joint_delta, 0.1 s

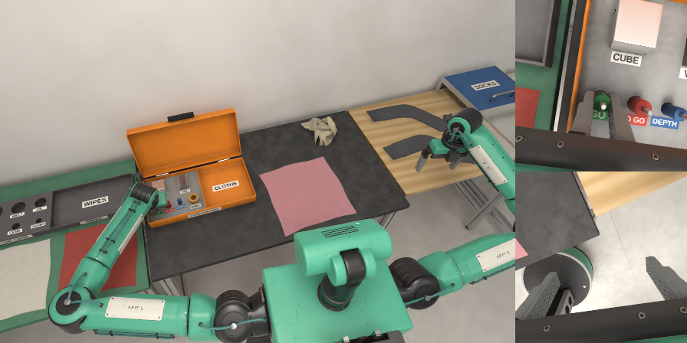R joints 143 80 -113 107 -73 116 -146, 430 -500 234, -1 0 -100, -10 -100 0, 110. L joints 125 80 -125 110 82 -70 37, 557 496 42, 35 5 -93, 12 -99 -1, 18. Torso joints 456. Base. Camera -170 224 1142, 60 -10 -79, -17 -98 0

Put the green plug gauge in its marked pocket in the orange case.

L498497500496506499498514 B500500500
